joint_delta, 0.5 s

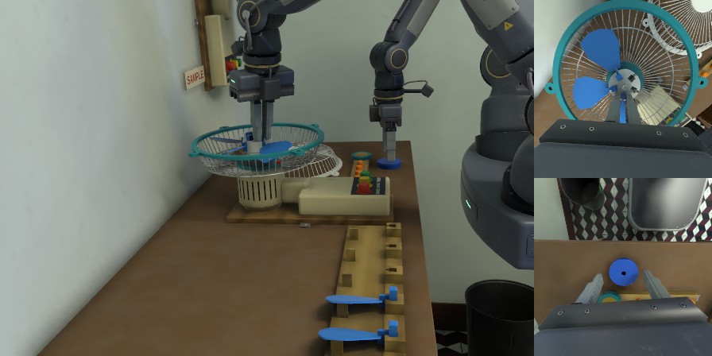R joints 37 22 27 132 -54 37 28, 319 -275 37, 0 0 -100, -10 99 0, 73. L joints -30 44 -15 77 -6 59 149, 552 39 167, 10 -10 -99, -79 -61 -2, 9. Torso joints 469. Base. Camera 311 1009 407, 23 -92 -31, -97 -21 -8

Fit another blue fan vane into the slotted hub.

R500499500500500500500500 L496495499492499515501511 B500500500
